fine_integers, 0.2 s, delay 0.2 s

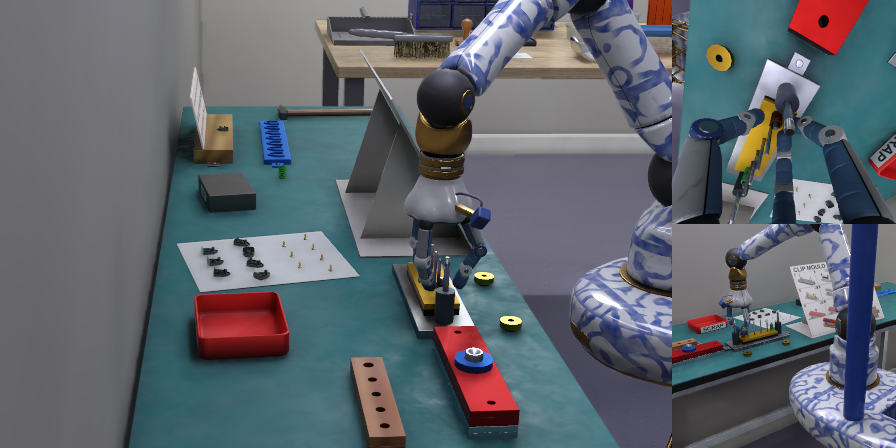R 490 103 64, 1 0 -100, 98 -21 1, 20, tips 0 -34 147, 9 5 146, -8 5 147. Base. Camera 941 1386 623, -22 -92 -34, -97 23 2
48976,10283,6414,24404,19709,113,2008,0,-3376,14653,904,531,14648,-846,510,14664,0,0,0

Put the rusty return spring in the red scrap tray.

48471,10365,5856,24402,19697,136,1978,0,-3368,14643,838,505,14630,-813,496,14648,-1,1,0
